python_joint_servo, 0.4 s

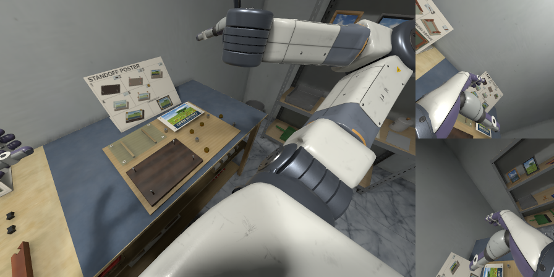R joints 18 107 16 144 -134 103 -17, 422 -429 469, 95 -16 -27, -14 -99 9, 96, tips 15 -12 123, 21 106 124, 4 106 125, -13 107 122, -28 104 102. L joints 23 14 -6 142 36 -69 100, 485 76 359, 32 -95 7, -94 -31 10, 96, tips 15 12 123, 21 -106 124, 4 -106 125, -13 -107 122, -28 -104 102. Torso joints 666. Base. Head -46 48. Camera 104 -57 556, 46 -49 -74, -72 -69 0
right.servo_j([0.317, 1.871, 0.287, 2.510, -2.336, 1.801, -0.305])
right.gripper.move(0.096)
right.move_thumb(0.015, -0.012, 0.123)
right.move_index(0.021, 0.106, 0.124)
right.move_middle(0.004, 0.106, 0.125)
right.move_ring(-0.013, 0.107, 0.122)
right.move_little(-0.028, 0.104, 0.102)
left.servo_j([0.404, 0.240, -0.103, 2.480, 0.628, -1.211, 1.752])
left.gripper.move(0.096)
left.move_thumb(0.015, 0.012, 0.123)
left.move_index(0.021, -0.106, 0.124)
left.move_middle(0.004, -0.106, 0.125)
left.move_ring(-0.013, -0.107, 0.122)
left.move_little(-0.028, -0.104, 0.102)
torso.move(0.666)
base.move(0.000, 0.000, 0.000)
head.move(-0.810, 0.833)

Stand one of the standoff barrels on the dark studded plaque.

right.servo_j([0.301, 1.885, 0.297, 2.509, -2.330, 1.797, -0.293])
left.servo_j([0.402, 0.243, -0.098, 2.477, 0.634, -1.207, 1.749])
base.move(-0.001, -0.117, 0.001)
